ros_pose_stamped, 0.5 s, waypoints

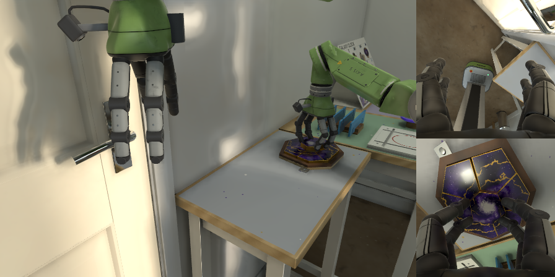R 387 -505 44, 0 1 -100, 66 -76 0, 50, tips 18 -32 146, 18 33 146, -18 30 147, -18 -31 146. L 646 50 292, 0 0 -100, 24 -97 0, 126, tips 18 74 147, 18 -74 147, -18 -74 147, -18 74 147. Base. Camera 481 375 432, 25 -88 -41, -97 -26 -2
right_pose: {position: {x: 0.3868, y: -0.5050, z: 0.0443}, orientation: {x: -0.937, y: -0.350, z: -0.001, w: 0.003}}
right_gripper: {position: 0.0498}
right_thumb: {thumb_x: 0.0183, thumb_y: -0.0323, thumb_z: 0.1463}
right_index: {index_x: 0.0184, index_y: 0.0335, index_z: 0.1464}
right_middle: {middle_x: -0.0184, middle_y: 0.0299, middle_z: 0.1466}
right_ring: {ring_x: -0.0184, ring_y: -0.0307, ring_z: 0.1465}
left_pose: {position: {x: 0.6462, y: 0.0504, z: 0.2925}, orientation: {x: 0.993, y: 0.121, z: -0.002, w: 0.002}}
left_gripper: {position: 0.1261}
left_thumb: {thumb_x: 0.0184, thumb_y: 0.0740, thumb_z: 0.1466}
left_index: {index_x: 0.0184, index_y: -0.0741, index_z: 0.1465}
left_middle: {middle_x: -0.0184, middle_y: -0.0741, middle_z: 0.1465}
left_ring: {ring_x: -0.0184, ring_y: 0.0741, ring_z: 0.1465}
base: {forward: 0.0000, left: 0.0000, turn_left: 0.000}

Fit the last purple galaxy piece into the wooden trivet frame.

right_pose: {position: {x: 0.3848, y: -0.5082, z: 0.0444}, orientation: {x: -0.937, y: -0.350, z: 0.001, w: 0.000}}
right_gripper: {position: 0.0353}
right_thumb: {thumb_x: 0.0183, thumb_y: -0.0285, thumb_z: 0.1456}
right_index: {index_x: 0.0184, index_y: 0.0283, index_z: 0.1457}
right_middle: {middle_x: -0.0184, middle_y: 0.0256, middle_z: 0.1451}
right_ring: {ring_x: -0.0184, ring_y: -0.0263, ring_z: 0.1458}
left_pose: {position: {x: 0.6458, y: 0.0511, z: 0.2922}, orientation: {x: 0.993, y: 0.121, z: -0.002, w: 0.002}}
base: {forward: 0.0002, left: 0.0001, turn_left: 0.000}
